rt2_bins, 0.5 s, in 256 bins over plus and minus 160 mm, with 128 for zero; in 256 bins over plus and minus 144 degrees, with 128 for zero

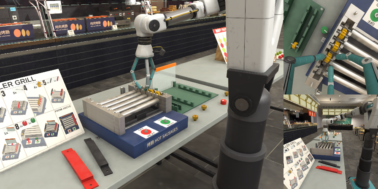R 526 -242 924, 0 3 -100, 14 99 3, 32, tips 0 -24 199, 18 11 200, -18 11 200. Base. Camera -140 641 1326, 57 -73 -37, -80 -61 -2

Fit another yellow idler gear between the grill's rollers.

0 128 127 129 128 128 128 206 128 129 129 128 128 128 128 128 128 128 128 128
